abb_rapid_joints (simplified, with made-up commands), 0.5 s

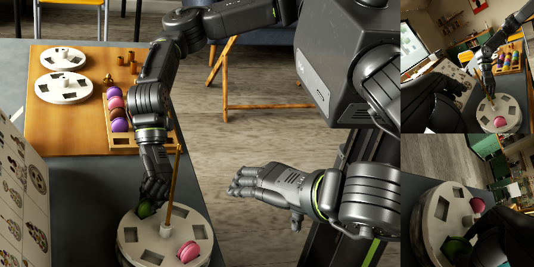R joints 66 14 -86 86 88 -47 -65, 463 128 74, 32 20 -93, -51 86 1, 11, tips 13 22 105, 13 55 106, 6 37 55, -9 35 49, -18 35 45. L joints -49 69 69 114 128 -80 -34, 336 376 298, -3 -36 -93, -66 71 -25, 81, tips 13 10 103, 18 -89 104, 3 -90 105, -11 -90 102, -24 -88 86. Torso joints 775. Base. Camera 616 906 804, -24 -79 -57, -97 19 14
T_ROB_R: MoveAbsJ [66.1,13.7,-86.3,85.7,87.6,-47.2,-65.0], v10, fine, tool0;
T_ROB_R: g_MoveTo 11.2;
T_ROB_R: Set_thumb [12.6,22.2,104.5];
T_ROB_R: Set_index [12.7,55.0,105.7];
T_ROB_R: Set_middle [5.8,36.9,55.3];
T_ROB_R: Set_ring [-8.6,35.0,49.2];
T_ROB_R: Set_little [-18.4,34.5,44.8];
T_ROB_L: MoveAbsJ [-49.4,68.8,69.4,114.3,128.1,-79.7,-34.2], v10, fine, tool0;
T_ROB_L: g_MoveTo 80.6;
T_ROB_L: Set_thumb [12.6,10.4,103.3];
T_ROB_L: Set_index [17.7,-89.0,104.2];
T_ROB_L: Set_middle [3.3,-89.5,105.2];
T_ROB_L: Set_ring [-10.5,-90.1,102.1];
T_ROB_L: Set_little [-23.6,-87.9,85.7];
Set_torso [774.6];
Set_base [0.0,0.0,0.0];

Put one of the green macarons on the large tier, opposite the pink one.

T_ROB_R: MoveAbsJ [65.4,13.5,-86.5,85.1,87.4,-46.7,-65.6], v20, fine, tool0;
T_ROB_R: g_MoveTo 0.0;
T_ROB_R: Set_thumb [13.6,26.2,103.5];
T_ROB_R: Set_index [12.8,50.5,104.7];
T_ROB_R: Set_middle [5.3,37.0,57.2];
T_ROB_R: Set_ring [-8.6,35.0,51.3];
T_ROB_R: Set_little [-18.2,33.6,46.1];
T_ROB_L: MoveAbsJ [-49.4,68.8,69.4,114.3,128.1,-79.7,-34.3], v10, fine, tool0;
Set_base [0.1,0.1,0.0];
